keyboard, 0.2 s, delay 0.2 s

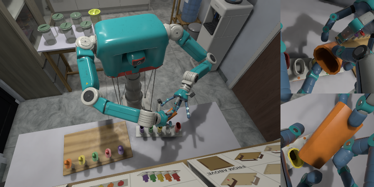R 153 764 361, 59 74 33, 49 0 -87, 58, tips 0 -50 123, 19 0 91, 0 21 124, -19 0 91. L 192 741 401, -46 42 -78, -37 -89 -26, 21, tips 0 18 123, 83 0 119, 0 -16 123, -78 0 121. Base. Camera 1732, 0 82 57, 100 0 0

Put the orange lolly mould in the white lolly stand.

R> a5 r7 s2 x1 L> d5 r2 w2 l1 x15
